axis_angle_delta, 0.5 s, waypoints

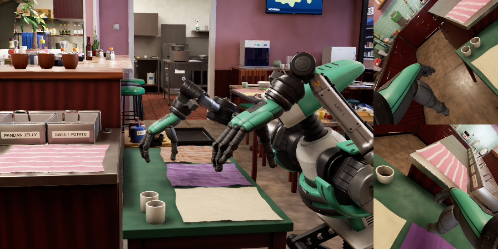R 622 -85 94, -1 2 -100, 100 4 -1, 62, tips 15 8 125, 24 85 126, 6 86 126, -10 40 66, -22 39 59. L 479 357 195, 1 0 -100, -100 0 -1, 96, tips 15 12 123, 21 -106 124, 4 -106 125, -13 -107 122, -28 -104 102. Base. Camera 715 1188 432, -13 -97 -18, -99 13 2

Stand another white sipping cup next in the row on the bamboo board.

right position: 4.3 19.5 -2.0; rotation: 0.02 -0.05 1.00 7.6; gripper: 6.2; thumb: 0.0 0.0 0.0; index: 0.0 0.0 0.0; middle: 0.0 -0.1 0.0; ring: 0.0 0.0 -0.1; little: 0.0 0.0 0.0
left position: 0.0 0.0 0.0
base: 0.0 0.0 0.0
